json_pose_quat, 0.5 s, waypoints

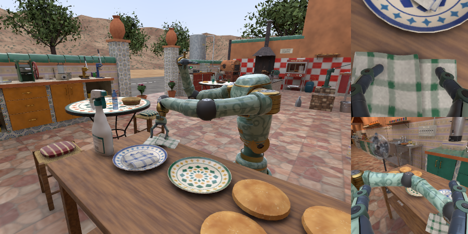R 367 -93 1172, -8 99 -7, 100 8 2, 83, tips 0 -50 96, 0 49 97. L 524 96 839, 17 47 -87, 93 -36 -1, 57, tips 0 34 97, 0 -34 97. Camera 509 889 1167, -8 -96 -28, -100 8 0
{"right": {"position": [0.367, -0.093, 1.172], "rotation": [0.497, -0.492, -0.541, -0.467], "gripper": 0.083, "thumb": [0.000, -0.050, 0.096], "index": [0.000, 0.049, 0.097]}, "left": {"position": [0.524, 0.096, 0.839], "rotation": [0.150, -0.796, -0.547, -0.212], "gripper": 0.057, "thumb": [0.000, 0.034, 0.097], "index": [0.000, -0.034, 0.097]}}

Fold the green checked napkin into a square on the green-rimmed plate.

{"right": {"rotation": [0.497, -0.493, -0.542, -0.466]}, "left": {"position": [0.514, 0.100, 0.826], "gripper": 0.058}}
